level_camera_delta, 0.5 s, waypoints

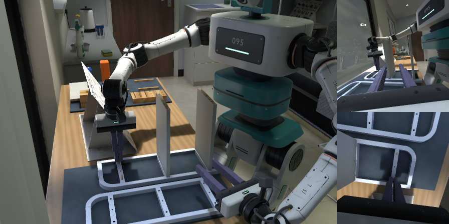R -174 623 936, 0 100 0, -97 0 -25, 4. L 114 528 744, -50 -4 86, 87 0 50, 45. Base. Camera 675, 0 43 90, 100 0 0

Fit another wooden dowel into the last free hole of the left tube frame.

R500511501499499500496 L499501500499500500500
